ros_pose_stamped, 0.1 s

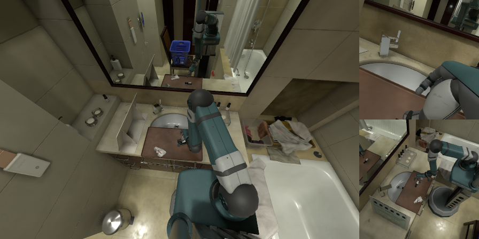R 444 236 901, 14 44 -89, 98 3 17, 22, tips 15 20 124, 15 72 125, 6 43 75. Base. Head 8 55. Camera 11 183 1755, 57 8 -82, 14 -99 0
pose: {position: {x: 0.4437, y: 0.2355, z: 0.9014}, orientation: {x: -0.662, y: -0.711, z: -0.214, w: 0.101}}
gripper: {position: 0.0224}
thumb: {thumb_x: 0.0150, thumb_y: 0.0204, thumb_z: 0.1242}
index: {index_x: 0.0151, index_y: 0.0723, index_z: 0.1252}
middle: {middle_x: 0.0062, middle_y: 0.0433, middle_z: 0.0745}
base: {forward: 0.0000, left: 0.0000, turn_left: 0.000}
head: {pan: 0.140, tilt: 0.959}

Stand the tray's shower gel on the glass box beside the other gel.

pose: {position: {x: 0.4442, y: 0.2388, z: 0.8683}, orientation: {x: -0.659, y: -0.714, z: -0.213, w: 0.101}}
gripper: {position: 0.0225}
thumb: {thumb_x: 0.0148, thumb_y: 0.0203, thumb_z: 0.1241}
index: {index_x: 0.0157, index_y: 0.0724, index_z: 0.1253}
middle: {middle_x: 0.0062, middle_y: 0.0433, middle_z: 0.0746}
head: {pan: 0.140, tilt: 0.957}
